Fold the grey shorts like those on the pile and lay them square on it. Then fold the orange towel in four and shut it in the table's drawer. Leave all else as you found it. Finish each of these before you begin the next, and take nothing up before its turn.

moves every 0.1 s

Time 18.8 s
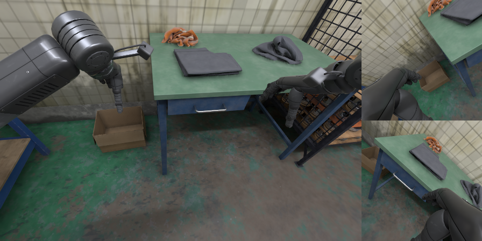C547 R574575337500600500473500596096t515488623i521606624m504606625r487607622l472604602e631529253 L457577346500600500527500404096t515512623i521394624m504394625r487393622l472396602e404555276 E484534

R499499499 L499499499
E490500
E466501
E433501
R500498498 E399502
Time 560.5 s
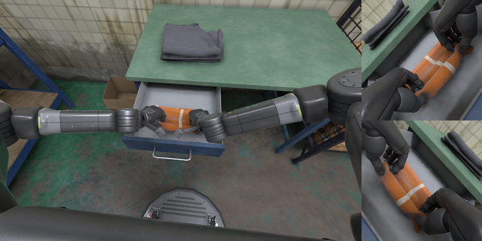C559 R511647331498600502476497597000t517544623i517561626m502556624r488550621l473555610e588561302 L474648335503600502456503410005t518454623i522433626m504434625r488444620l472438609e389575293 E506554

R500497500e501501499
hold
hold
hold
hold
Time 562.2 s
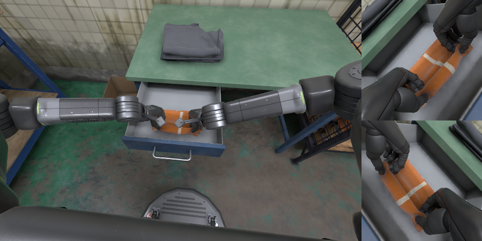C559 R511646328496598483475516596000t517544623i517561626m502556624r488550621l473555610e588557302 L473646332501598483457485411005t518454623i522433626m504435625r488444620l472438609e390571296 E506554

L500499499
hold
hold
Rt502529484i503479492m502495497r500502500l499502500 Lt501473484i498519493m500509497r500498501l500498500
Rt500508495i503493497m502505500r499512501l499508501 Lt499494495i499508497m500501499r499491502l500492500
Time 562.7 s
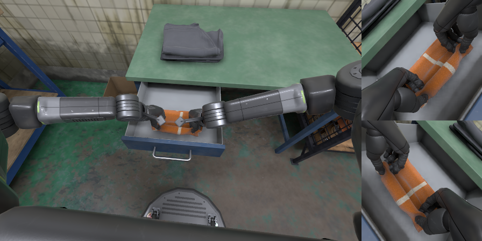C559 R511646328496598482475516596000t519543623i519561626m503557624r488551621l472555610e588557302 L473646332500598482457484411005t518454623i521433625m504435625r488443620l472437609e390571297 E506554

Rt497482501i503509499m501514501r500517501l499518500 Lt497519501i499495499m500492500r499482502l500486500
Rt496473501i501515499m501518501r500520501l500520500 Lt497528501i500490500m500489500r500486501l500486500
Rt496472501i501516500m501518501l501512500 Lt497529501i500489501m501489501r500489500
Rt498483500i501514500m501514500r500511500l501509499 Lm500494501r500493500
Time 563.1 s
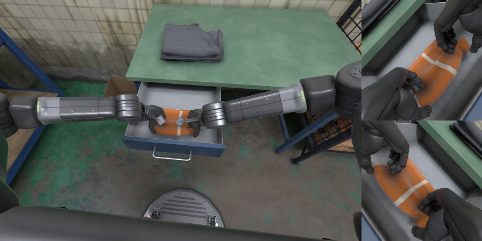C559 R511646328496598482475517596042t515518624i521575625m504575625r488572622l472575610e588557302 L473646332500598482457483411043t515482624i521424625m504424625r488427622l472422610e390571297 E506554

Rt500495500i501510500m500510500 Lt500505500i500498500r500493500
Rt500501500
Lr500496500
Ri500501500m500501501r500501500 Lt500498500m500501500
Rm500500501
Ri500499500m500498501 Lr499500500
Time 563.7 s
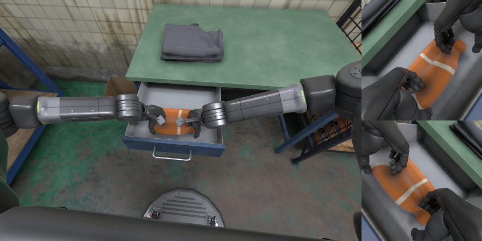C559 R511646328495598482475517596048t515517624i521580625m504580625r488577622l472579609e588557302 L473646332500598482457483411044t515483624i521424625m504423625r487421622l472422609e390571297 E506554

Ri500499501m500498501
Ri500498501m500497501
Ri500498501 Lr500501500
Ri500498500m500497500 Lm501500499
Ri500498500
Rm499498499
Lr501501500
hold
Rm500499500 Lm500500501
Rr500500499
hold
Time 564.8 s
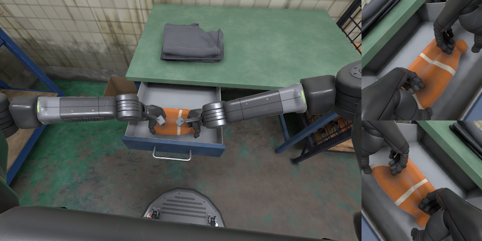C559 R511646328495598482475516596044t515517624i521576626m504576625r488577621l472579609e588557302 L473646332500598482457483411044t515483624i521424625m505424625r488423622l472422609e390571297 E506554

Lm499500500
Ri499500500
Rr500500501 L500498499r499500500
R501496498501500499500 L500494499501500499500
R501490498502500499500m501500500 L500489499502500499500
R501482498503500500500e502488500 L500483499503500499500
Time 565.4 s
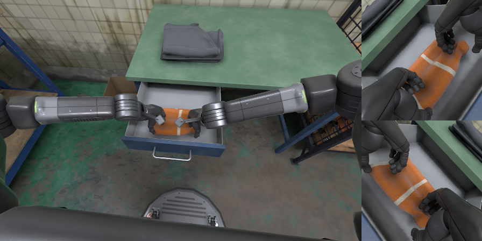C559 R511645328496599483476515596044t515517624i520576625m504576625r488577622l472579609e589556302 L473644332501598483457485411044t515483624i521424625m504424625r487423622l472422609e389570296 E506554

R502477498503500500500i501500500e505484499 L499477499503500500500
R503474498504500499500m500501500e505483499 L497474498504500500500
R504474498505500499500e508486497 L496473498505500500500
R505474497505500500500e508485496 L495474498505500499500
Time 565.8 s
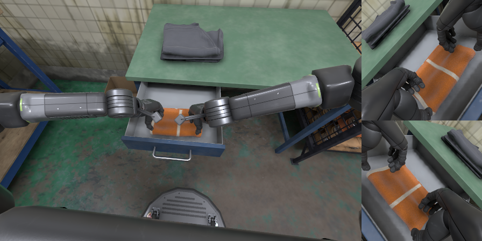C559 R512635327497599489476510596044t515517624i521576625m504576625r488577622l472579609e591550301 L472635332501599488457490410044t515483624i521424625m504424625r487423622l472422609e386566294 E506554

R506474497504500500500 L495474498504500499500
R507475496504500500500 L493475497504500500500
R508475495504500499500 L492476497504500500500
R509475495504500499500 L492475498504500500500
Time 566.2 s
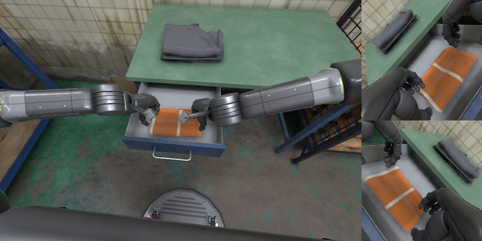C559 R515625326497600495476504597044t515517624i521576625m504577625r488577622l472579609e595544299 L469625331502600495457496410044t515483624i521424625m504424625r487423622l472422609e382562291 E506554

R510476495504500499500e510483493 L491475497504500500500
R511477494505500500500 L489477496505500500500e488487488
R512478493505500500500 L488478496505500499500
R514478492506500500500 L486478495506500499500
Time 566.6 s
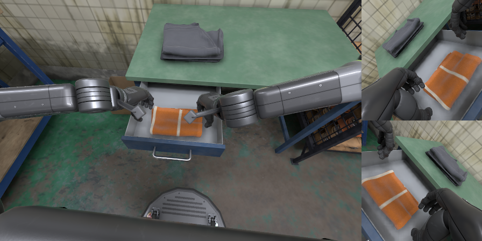C559 R519616325498600502476498597044t515517624i521576625m504577625r488577622l472579609e600538295 L465615330503600501457502410044t515483624i521424625m504424625r487423622l472422609e377557285 E506554

R516480492506500499500 L484480494506500500500
R518483491506500499500 L482483494506500500500
R518485490506500499500 L482485494506500499500
R515490491505500499500 L484489495505501499500
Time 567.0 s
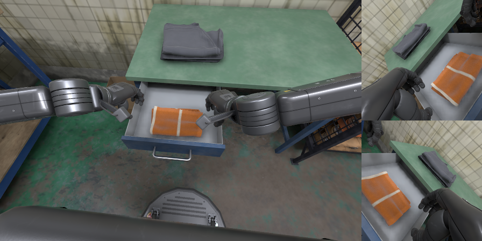C559 R526609322499599510476490597044t515517624i521576625m504577625r488577622l472579609e607535290 L457608329504599510457511410044t515483624i521424625m504424625r487423622l472422609e371554276 E506554

R511493493504500499500e511496491 L488493496504500500500
R507497496e505497495 L494497498502500500500
Re503498498
hold
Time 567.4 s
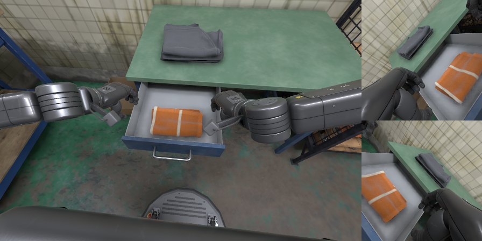C559 R529607320500599514476486596044t515517624i521576625m504577625r488577622l472579609e610535288 L454607328504599514456514411044t515483624i521424625m504424625r487423622l472422609e368553271 E506554

hold
hold
hold
R498502501t500495500i500506500m500506500r500506500l500506500
R494505505499502501500
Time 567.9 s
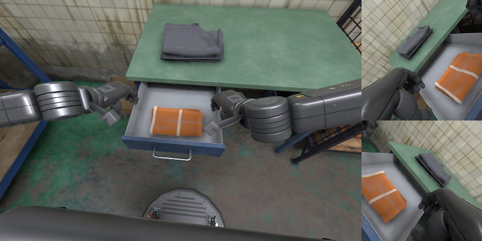C559 R528607321500599514476487596046t515516624i521577626m504578625r488578622l472580609e609535288 L454607328504599513456514411044t515483624i521424625m504424625r487423622l472422609e368553271 E506554

R490510509498504501500
R487513511498505501500
R486514512498505500500 L500499499
R487515512497506500500e477506517
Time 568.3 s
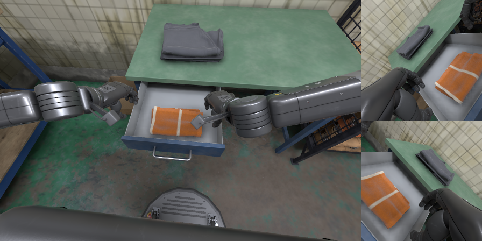C559 R523612325500599511482489598055t515512624i521582625m504582625r488582622l472585609e603538294 L454607328504599513456514411044t515483624i521424625m504424625r487423622l472422609e368553271 E506554

R487516512497506500500e478508516
R488516511497506501500e480511513
R488517511497506501500
R490517511498506501500
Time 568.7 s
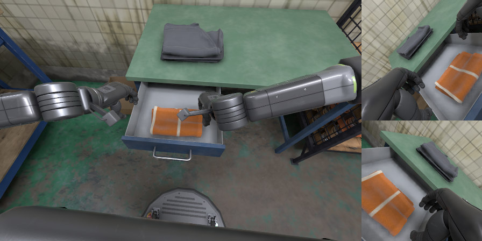C559 R518619330500600506490494599055t515512624i521582625m504582625r488582622l472585609e594542299 L454607328504599513456514411044t515483624i521424625m504424625r487423622l472422609e368553270 E506554

R491520509498506500500
R492520508498505500500
R493520507498504500500
R494521507499503501500e486512506
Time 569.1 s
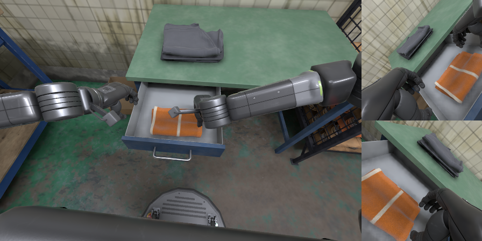C559 R514628333500600503498497600055t515512624i521582625m504582625r488582622l472585609e588549303 L454607328504599513456514411044t515483624i521424625m504424625r487423622l472422609e368553270 E506554

R494522506499502501500e488513505
R495522506499502500500e488515504
R496522505499502500500e489516503
R497521504499502500500
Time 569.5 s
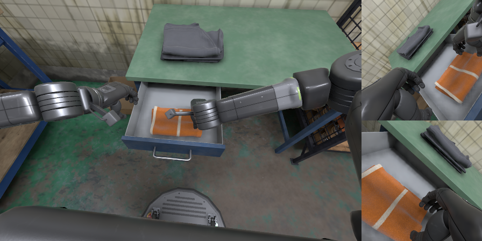C559 R512636336500600501501499600055t515512624i521582625m504582625r488582622l472585609e583555304 L454607328504599513456514411044t515483624i521424625m504424625r487423622l472422609e368553270 E506554

R498517502499502500500
R500512501500502500500
hold
R501501500
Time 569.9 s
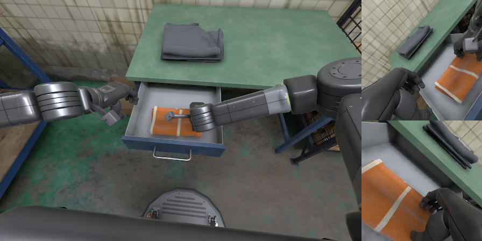C559 R512643337500600500503500600055t515512624i521582625m504582625r488582622l472585609e581559305 L454607328504599513456514411044t515483624i521424625m504424625r487423622l472422609e368553270 E506554

L501499499
R500499499
hold
R501500499
R501502499
R501503499
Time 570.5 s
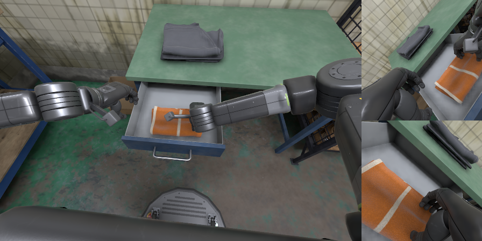C559 R511643337500600500503500600055t515512624i521582625m504582625r488582622l472585609e581559305 L454607328504599513456514411044t515483624i521424625m504424625r487423622l472422609e368553270 E506554

R501503499
R501503499
R501504499
R501504499
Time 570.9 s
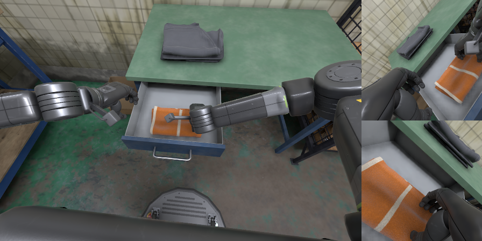C559 R512645337500600500503500600055t515512624i521582625m504582625r488582622l472585609e581561305 L454607328504599513456514411044t515483624i521424625m504424625r487423622l472422609e368553270 E506554

R501503500
R500503499t500499500
R500504499
R501504499
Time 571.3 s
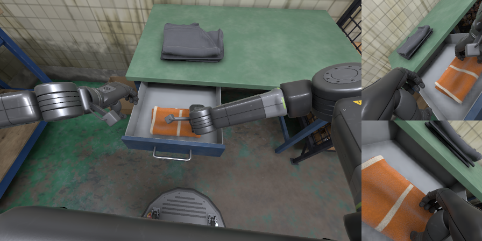C559 R511647337500600500503500600056t515511624i521582625m504583625r488582622l472585609e581562304 L454607328504599513456514411044t515483624i521424625m504424625r487423622l472422609e368553270 E506554

R501504499
Rt501500501
R501498499
hold
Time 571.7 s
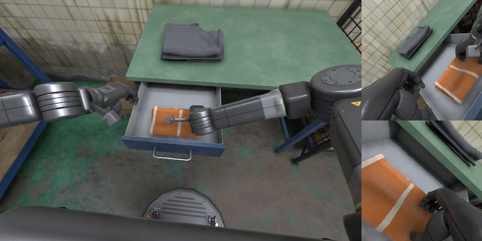C559 R512648337500600500503500600056t515511625i521582625m504583625r488582622l472585609e581562304 L454607328504599513456514411044t515483624i521424625m504424625r487423622l472422609e368553271 E506554

Ri500501500m499499500
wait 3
Rt500495500i500504500m500504501r500504500l500504500
Rt500489499i500510499m500510500r500509500l501505500
Rt500488499i499511500m500511500
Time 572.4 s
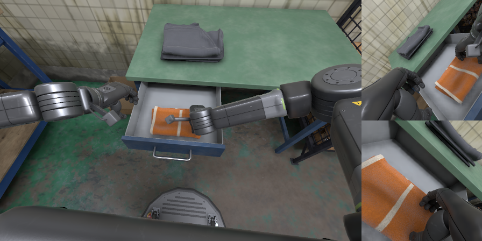C559 R512647337500600500503500600059t515510625i521584625m504584626r488584622l472588609e581562304 L454607328504599513456514411044t515483624i521424625m504424625r487423622l472422609e368553271 E506554

Rt500490499i499510500m500510500l500503499
Rt500493499m501507500l500503499
hold
Rt500508501i500497500m500498500r500497500l499500500
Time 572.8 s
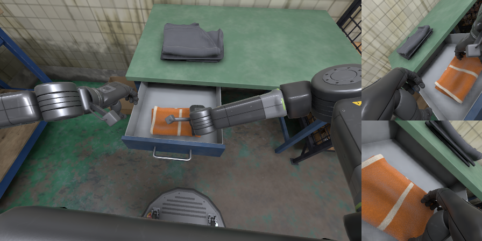C559 R512647337500600500503500600082t515498624i520595625m504595625r488591622l473591609e581562304 L454607328504599513456514411044t515483624i521424625m504424625r487423622l472422609e368553271 E506554

Rt501520501i500490501m500493500l500498501
Rt501532499i500484501m500490500
Rt502530496i500484500m500490499r500498500
Rt501517497i500488499m500491499r500494500l500494500
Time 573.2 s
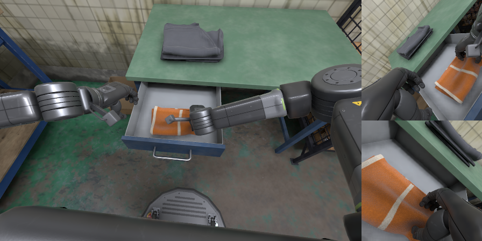C559 R512647337500600500503500600043t516526624i520582626m504586625r488588622l473589609e581562304 L454607328504599513456514411044t515483624i521424625m504424625r487423622l472422609e368553270 E506554

Rt500506498i500490498m500489499r500489500l500490500
Rt499499501m500490500r500485500l500486500
Rt499496501r500488500l500490500
Rt499496501i501499500m500496500r500492500l500493500
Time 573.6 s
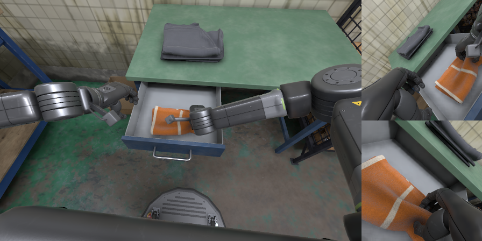C559 R512647337500600500503500600029t516531622i520573625m504576625r488576622l473577609e581562304 L454607328504599513456514411044t515483624i521424625m504424625r487423622l472422609e368553270 E506554

Rt499496501m500497500r500495500l500496500
Rt499497501
Rt499497501l500498500
Rr500499500
Rr500499500l500498500
Rt500499500
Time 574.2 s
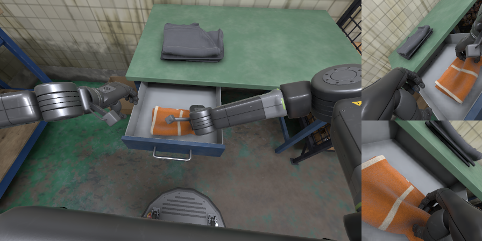C559 R512647337500600500503500600033t515525624i521573625m504573625r488568622l473570610e581562304 L454607328504599513456514411044t515483624i521424625m504424625r487423622l472422609e368553270 E506554

hold
R500496499t500499500
R500492499
R501484500
R501477500
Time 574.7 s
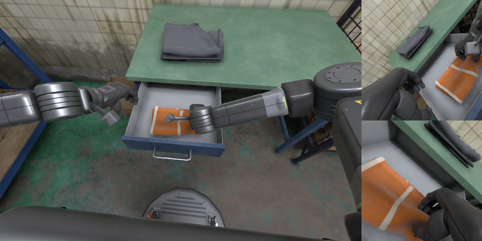C559 R512645337500600500503500600034t515524624i521573625m504572625r488568622l473570610e582561304 L454607328504599513456514411044t515483624i521424625m504424625r487423622l472422609e368553270 E506554

R502471499
R503471498501499500500t500495501i500503501m500503501r500508500l500508500e507480500
R505471497502497500500t500489501i500508501m500509501r500512500l500512500e510480498
R507473496502497500500t500484500i500513500m500514500r500516500l500518499e511480497
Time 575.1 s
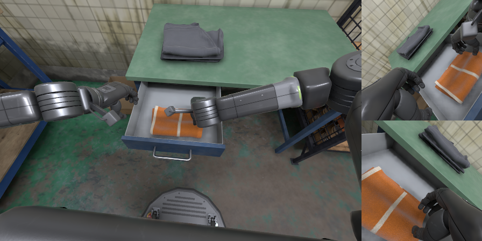C559 R512633336500600501501499600041t515519625i521576625m504575625r488575622l472576610e585553304 L454607328504599513456514411044t515483624i521424625m504424625r487423622l472422609e368553270 E506554

R510473494502497500500t500483500i500515500m500516500r500517500l501514499
R511474493502497500500
R512474493502497500500
R513475492502497500500l499503499
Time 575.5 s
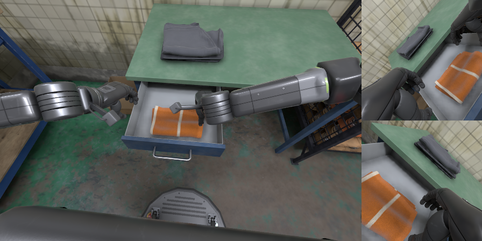C559 R516624334500600504498496600071t515504625i521590626m504590625r488590622l473590609e591546301 L454607328504599513456514411044t515483624i521424625m504424625r487423622l472422609e368553270 E506554

R514477491502497500500e517483490
R516478491502497500500l499502499e518483488
R518480490502496501500e523485484
R520482489502496501500
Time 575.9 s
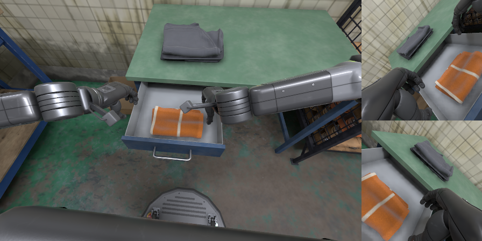C559 R522615331500600507494493600073t515502625i521590626m504591625r488591622l472592608e599540296 L454607328504599513456514411044t515483624i521424625m504424625r487423622l472422609e368553270 E506554

R522485488502496500500l501499501
R523487488502496500500
R524488488502496500500
R525490488501496500500l500501500
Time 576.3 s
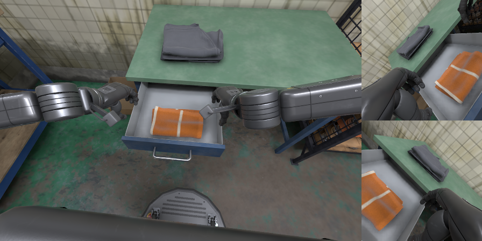C559 R531609327498599510487489599073t515502625i521590626m504591625r488591622l473592608e610538287 L454607328504599513456514411044t515483624i521424625m504424625r487423622l472422609e368553271 E506554

R525491488501497500500e526495472
R525492488502497501500e526496469
R525493487502497501500
R526494487501497500500
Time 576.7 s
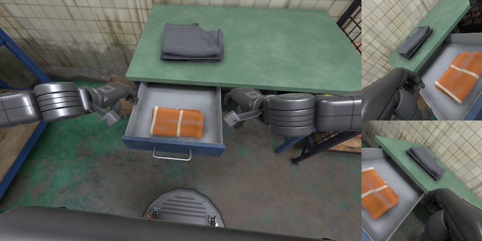C559 R540606322497599512483487598073t515502625i521590626m504591625r488591622l473592608e621536275 L454607328504599513456514411044t515483624i521424625m504424625r487423622l472422609e368553270 E506554

R522495489501497500500
R516497492
R509499495
hold
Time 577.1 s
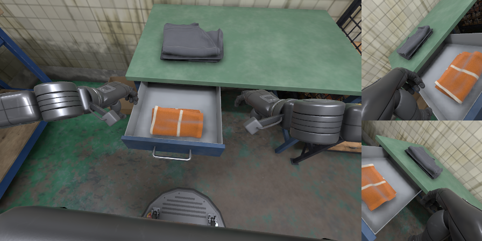C559 R548604319497599514480486597073t515502625i521590626m504591625r488591622l473592608e627537264 L454607328504599513456514411044t515483624i521424625m504424625r487423622l472422609e368553271 E506554

hold
hold
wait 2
R501500500
R501500501
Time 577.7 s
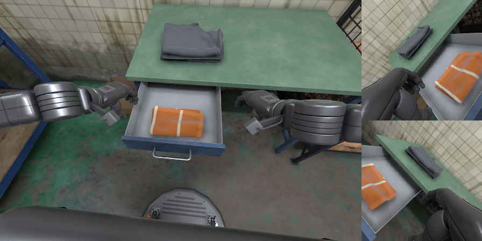C559 R548605318497599513480486597073t515502625i521590626m504591625r488591622l473592608e627537264 L454607328504599513456514411044t515483624i521424625m504424625r487423622l472422609e368553271 E506554

hold
R500499500
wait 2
R497500501
R493500503499501500500
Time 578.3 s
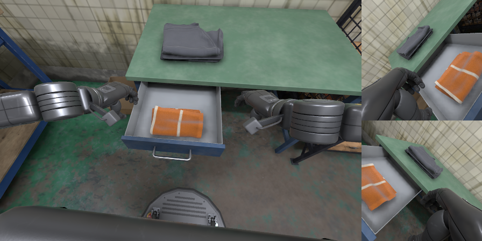C559 R548605319497599513480486597073t515502625i521590626m504591625r488591622l473592608e627538265 L454607328504599513456514411044t515483624i521424625m504424625r487423622l472422609e368553271 E506554

R487502506498502499500
R482503508497503499500e479494531
R478504510496504499500e475494535
R477505510496504500500e474495533
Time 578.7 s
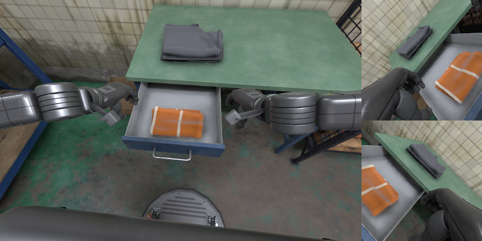C559 R540607322498600509484491598073t515502625i521590626m504591625r488591622l473592608e620536276 L454607328504599513456514411044t515483624i521424625m504424625r487423622l472422609e368553271 E506554

R477507509496504500500e474498531
R477508509496504500500e474499529
R477508510496504499500
R479510509495505499500
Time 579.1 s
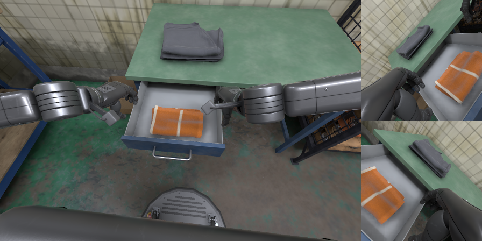C559 R531610326500600503490497599073t515502625i521590626m504591625r488591622l473592608e609535288 L454606328504599513456514411044t515483624i521424625m504424625r487423622l472422609e368553270 E506554

R479511509495505499500
R480513508495505500500
R482515507496504500500
R483516507496503500500
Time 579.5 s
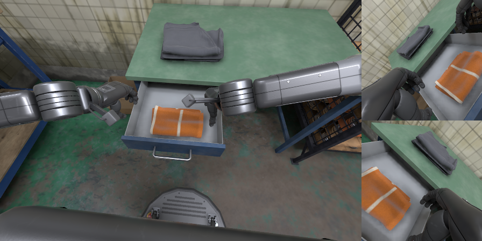C559 R523616329500600496497504600073t515502625i521590626m504591625r488591622l473592608e599538296 L454606328504599513456514411044t515483624i521424625m504424625r487423622l472422609e368553270 E506554

R484518506496502500500e480509513
R486519506497502500500e479509512
R488520505497502500500
R488521504497502500500
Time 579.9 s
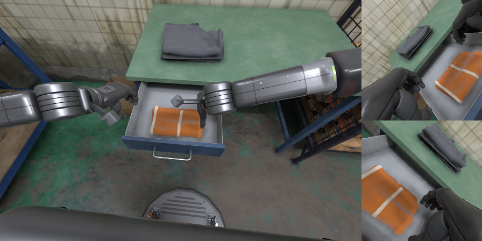C559 R517623331500600491499509600073t515502625i521590626m504591625r488591622l473592608e590542302 L454607328504599513456514411044t515483624i521424625m504424625r487423622l472422609e368553270 E506554

R489521504496502500500
R490522503496502500500
R493523503496502500500
R495524502497501501500
